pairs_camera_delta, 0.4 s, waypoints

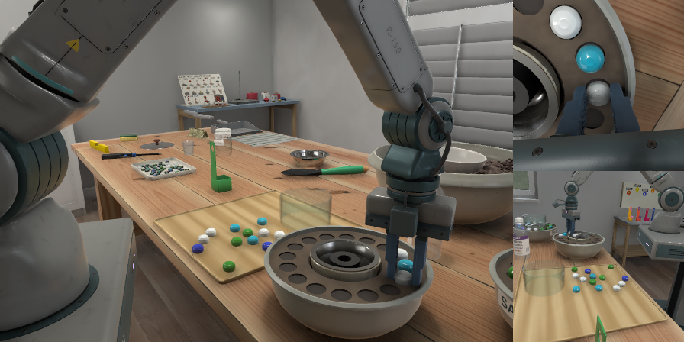R 220 151 565, 3 96 27, 84 12 -53, 24. Camera 398, -2 -96 -27

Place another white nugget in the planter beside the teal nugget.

position x=+0 y=-1 z=+0 rotation rx=+0.0 ry=+0.0 rz=+0.0 grip=+15
